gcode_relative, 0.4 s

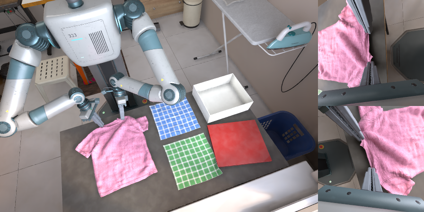R 328 -113 26, 22 16 -96, 91 -39 15, 2. L 320 22 25, 38 -18 -91, -92 -13 -36, 2. Base. Camera 948 153 1048, -53 9 -85, 28 96 -7

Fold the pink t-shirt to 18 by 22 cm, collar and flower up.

T1 G91 G1 X0.8 Y-4.5 Z0.4 A0.0 B0.0 C0.0 S24.9
T2 G91 G1 X0.0 Y-4.6 Z1.5 A-0.1 B0.0 C0.0 S25.2
